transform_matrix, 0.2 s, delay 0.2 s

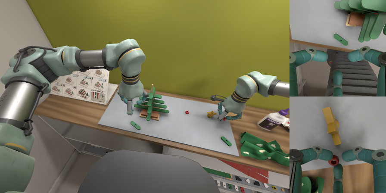R 504 -369 31, 0 0 -100, 67 -74 0, 21, tips 0 -19 132, 15 9 131, -16 10 132. L 427 97 161, 1 4 -100, 53 -85 -3, 42, tips 0 29 132, 25 -14 132, -25 -14 133. Base. Camera 106 7 566, 69 7 -72, 11 -99 0
right matrix: 0.739 0.673 -0.001 0.504 0.673 -0.739 0.001 -0.369 0.000 -0.001 -1.000 0.031; gripper: 0.021; thumb: 0.000 -0.019 0.132; index: 0.015 0.009 0.131; middle: -0.016 0.010 0.132
left matrix: 0.850 0.528 0.008 0.427 0.527 -0.849 0.045 0.097 0.031 -0.034 -0.999 0.161; gripper: 0.042; thumb: 0.000 0.029 0.132; index: 0.025 -0.014 0.132; middle: -0.025 -0.014 0.133
base: 0.000 0.000 0.000

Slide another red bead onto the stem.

right matrix: 0.646 0.763 0.000 0.508 0.763 -0.646 0.003 -0.309 0.002 -0.002 -1.000 0.108; gripper: 0.018; thumb: 0.000 -0.017 0.132; index: 0.014 0.008 0.131; middle: -0.015 0.009 0.131
left matrix: 0.567 0.824 -0.004 0.404 0.824 -0.567 0.005 0.154 0.002 -0.006 -1.000 0.140; gripper: 0.041
